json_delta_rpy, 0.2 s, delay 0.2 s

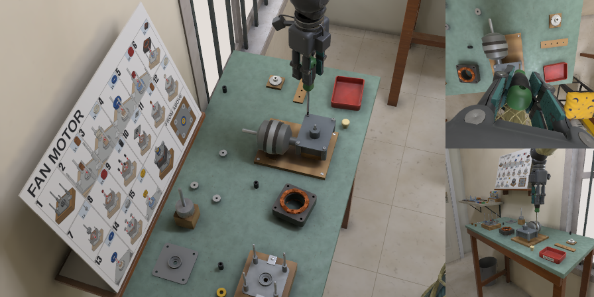R 685 -163 242, -1 1 -100, -39 -92 0, 31. Camera 446 786 1278, 27 -53 -80, -93 -34 -9

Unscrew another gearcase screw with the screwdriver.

{"arm": {"position": {"x": 0.3, "y": 1.0, "z": 0.0}, "rotation": {"roll": 0.1, "pitch": 0.1, "yaw": 22.4}, "grip": 0.18}}
